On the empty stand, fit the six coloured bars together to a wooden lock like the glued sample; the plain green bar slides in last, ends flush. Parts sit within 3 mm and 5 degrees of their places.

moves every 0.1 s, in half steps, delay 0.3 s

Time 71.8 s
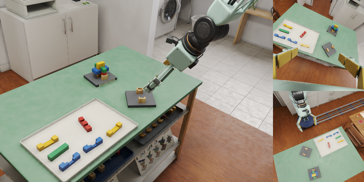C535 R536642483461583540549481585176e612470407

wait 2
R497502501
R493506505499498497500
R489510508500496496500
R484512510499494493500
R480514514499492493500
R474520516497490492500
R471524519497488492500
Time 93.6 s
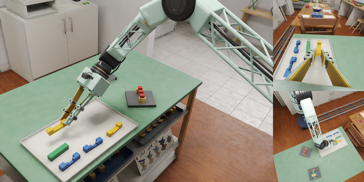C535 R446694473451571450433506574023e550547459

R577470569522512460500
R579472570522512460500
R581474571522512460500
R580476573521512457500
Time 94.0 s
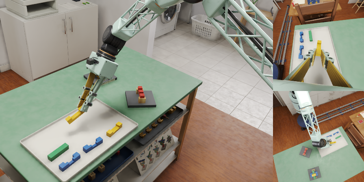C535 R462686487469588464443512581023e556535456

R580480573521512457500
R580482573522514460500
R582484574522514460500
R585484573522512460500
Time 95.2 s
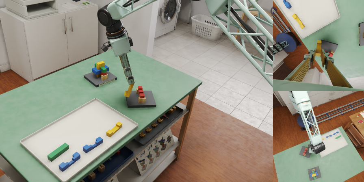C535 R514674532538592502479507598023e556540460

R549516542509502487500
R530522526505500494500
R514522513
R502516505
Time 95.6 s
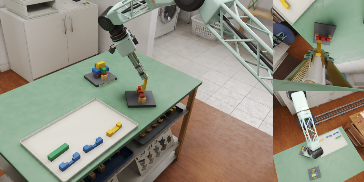C535 R529675545555583506487502599023e556549466

hold
hold
hold
hold
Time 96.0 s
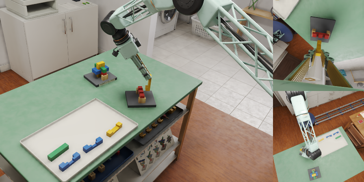C535 R532678548557582507486500599023e555551467

hold
R500522500
R497542501
R497552501503500499500
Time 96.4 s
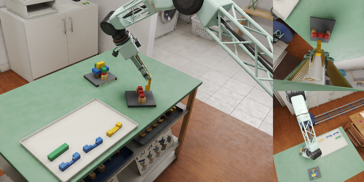C535 R532678548557582508486500599023e556551467

R497544501
R497532501
R497520501
R498514499
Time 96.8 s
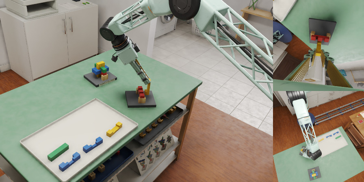C535 R531688548557581508487499599023e553557469

R496512498
R494510499
R490504497
R489500499
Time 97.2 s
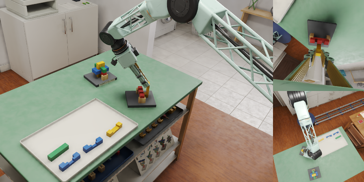C535 R531691548557582509486499599023e553559469

R489500499
R489500499
R489500499
R489500499
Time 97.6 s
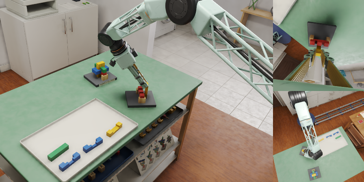C535 R528692548557582509486499599023e551561469

R492500498
hold
hold
hold
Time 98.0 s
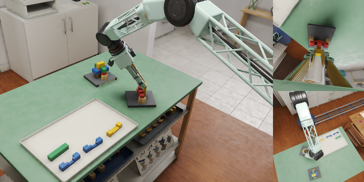C535 R526692547557582509486499599023e550562469

R500500500500500500515
hold
hold
hold
hold
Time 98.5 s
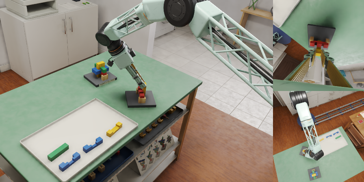C535 R526692547557582509486499599023e550562469

hold
R500486500
R500458500
R490440484500498500500
R477442455501494498500
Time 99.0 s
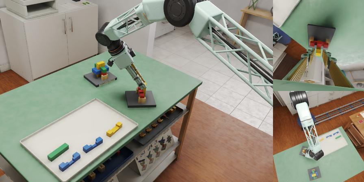C535 R526692547557582509486499599038e550561468

R464464429503488495504
R454482413505480489500
R449496404506474487500
R448502401506472487500
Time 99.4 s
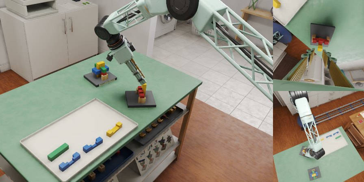C535 R523681541557582511483498599038e549551461

R450504402505472489500
R450508402503472488500
R452512403503472488500
R452516403504472487500
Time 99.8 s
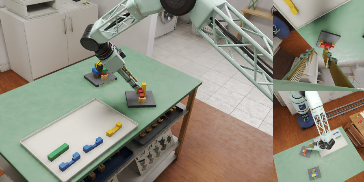C535 R513680521559576527464495593042e539544442

R451516405505474489500
R451520405505474489500
R453522406505474489500
R453528406505472489500
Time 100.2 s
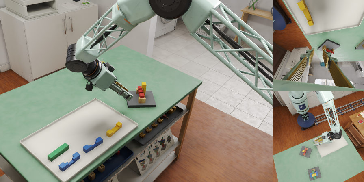C535 R503683501558569543444496583042e529543424

R454534408503472488500
R456540409503472488500
R460548422504476491500
R472558439503482495500
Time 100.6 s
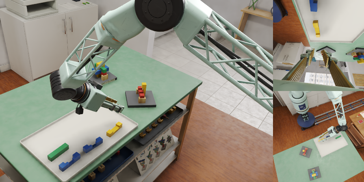C535 R492688481553562557428497570042e520547405

R485558466502490496500
R498548490
R503532504
hold
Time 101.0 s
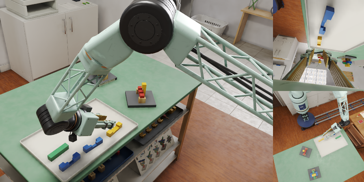C535 R485699466547557567418500557042e512556393

hold
hold
hold
R506514510497498501500
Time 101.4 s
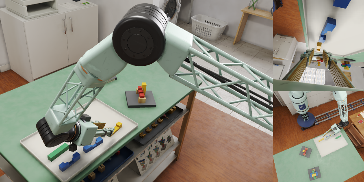C535 R485704466547557568418500557042e511559394

R512526517
R514534518
R506534510
R503532504
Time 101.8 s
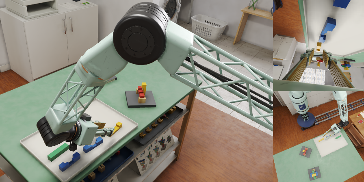C535 R486706467546558568417500556042e511560396

R500528500
R500516500
hold
hold
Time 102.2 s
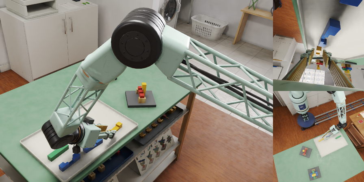C535 R488713469546558567417500556042e509565397

hold
hold
R500500500500500500472
hold
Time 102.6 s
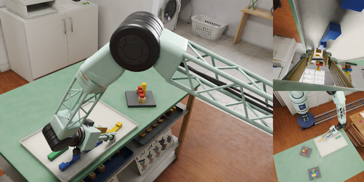C535 R488714469546558568417500556042e509565397

hold
hold
hold
hold
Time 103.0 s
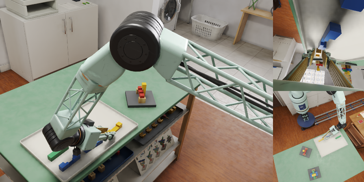C535 R488714469546558568417500556023e509565397

R500484500
R501458503499502502500
R507434512493506510500
R515424529485510522500
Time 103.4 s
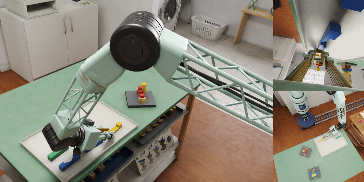C535 R488713469546557568417500556023e510564397

R524422547478516531500
R528428561473520538500
R530440570471522541500
R533448574470522543500
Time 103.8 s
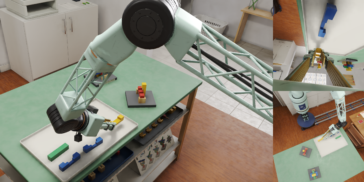C535 R490698474541568561421493561023e520544403

R535454578469522545500
R538458581471522546500
R536464580471520546500
R535470578473518542500
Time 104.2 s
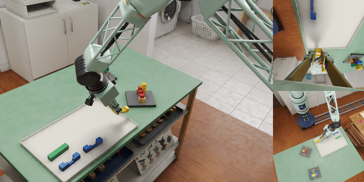C535 R497687489525588540435485574023e543522421

R533472574474518539500
R529478568478516536500
R527482562480514532500
R526486560482514531500
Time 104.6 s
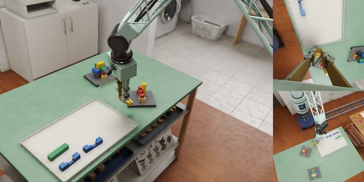C535 R504680505501598520451483586023e565510438

R526486560483514530500
R527486558482514531500
R526488560481514531500
R528490565480514532500
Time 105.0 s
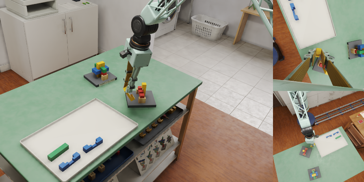C535 R510677517482598508464486592023e579508450

R530492570478514536500
R535494575479516539500
R534500577481514538500
R531504573485512531500
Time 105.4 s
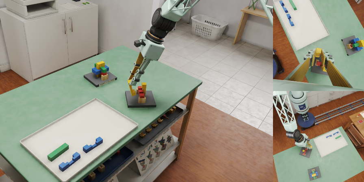C535 R515674531462593498477493597023e592511464

R523518554490508520500
R514524531
R505522513
R501512503
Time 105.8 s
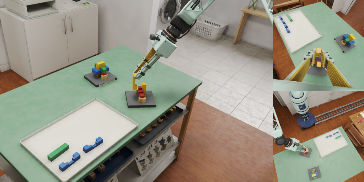C535 R522675545444583491485501599023e604520478

hold
hold
R500500500
hold
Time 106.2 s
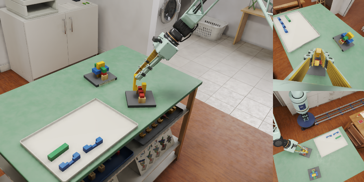C535 R522678546443582492486500599023e604522480

hold
hold
R500518500
R500536500
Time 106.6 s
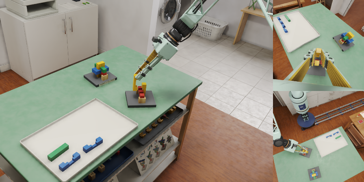C535 R522678546443582492486500599023e604522480

R497546501
R499542502
R502532501
R500524500
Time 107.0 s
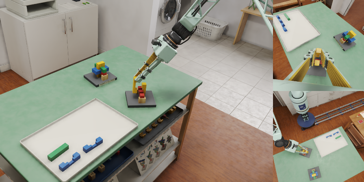C535 R522684546443582492486500599023e603526483

R500514500
R500514500
R500514500
R500510500500500500510
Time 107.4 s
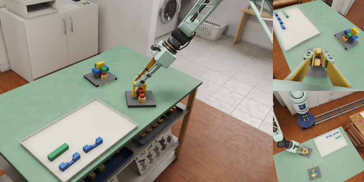C535 R522690547443582492486500599023e602530485

R500506500
hold
hold
R496498498
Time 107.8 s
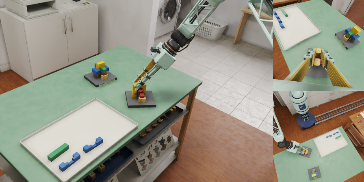C535 R522692547443582492486500599033e601531486

R481492497
R469488496
R475490497
hold
hold
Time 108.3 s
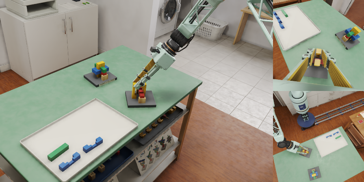C535 R520691546443582492486500599033e600531485

hold
hold
R500500500499500502481
hold
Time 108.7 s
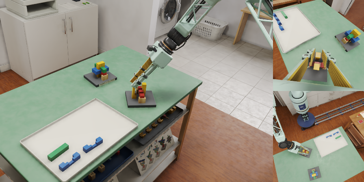C535 R518690546443582492486500599033e599531484

R500502500500500500500
hold
hold
hold
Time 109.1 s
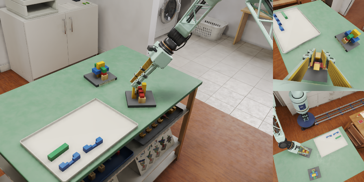C535 R518690546443582492486500599023e599531484

R511500501
R521500502
R525500503
R519500503
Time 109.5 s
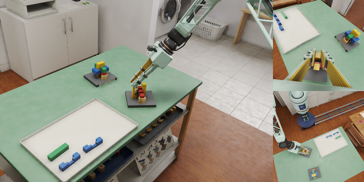C535 R518690546443582492486500599023e599531484

R513500502
R510500503
R508500502
R509500500
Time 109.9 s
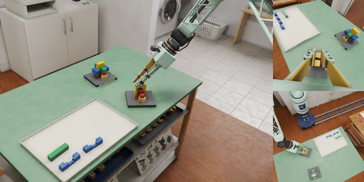C535 R522690546443581492486500599023e602530485

hold
hold
hold
R500500500500500500515
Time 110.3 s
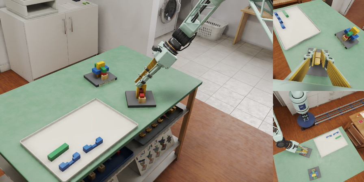C535 R524690547443582492486500599023e603530485

hold
hold
hold
R498486499
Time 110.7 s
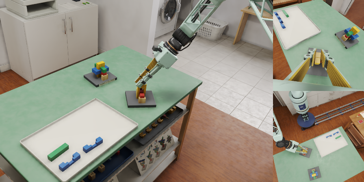C535 R524690547443582492486500599029e603530485

R496462494
R485450472503494499500
R465462440505486498500
R448484416508472497540
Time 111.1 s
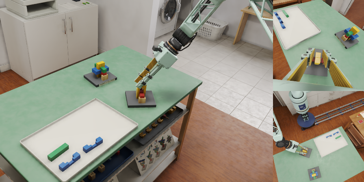C535 R524688547443582492486500599038e603527484

R445492408512460495540
R447496409514452494540
R448498410516448495540
R449502413515446496540
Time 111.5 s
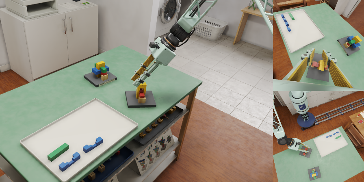C535 R516682533445583489472495596041e597520475

R449504413513446495534
R448504412514446494500
R448504412516448495500
R448506412516448495500
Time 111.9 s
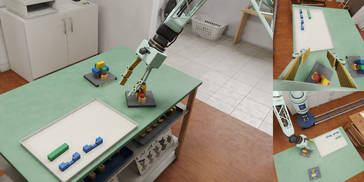C535 R505681514454587480439485578097e586518466

R449508413516448495500
R448508412516448495500
R449508413516450495500
R448508414516450495500
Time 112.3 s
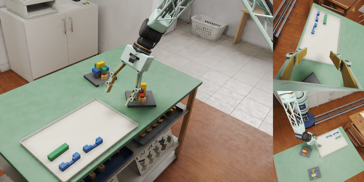C535 R494683496466591476413480546109e573517455

R448510412516448495500
R448512412515448496500
R448516412515448496500
R448516412518450495500
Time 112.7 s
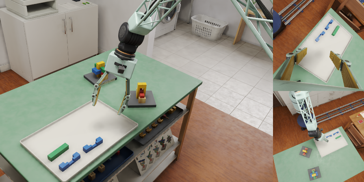C535 R483684477479595477402480508109e561518442

R448516412518450495500
R448518410518448495500
R449524413516448495500
R449526413517450497500
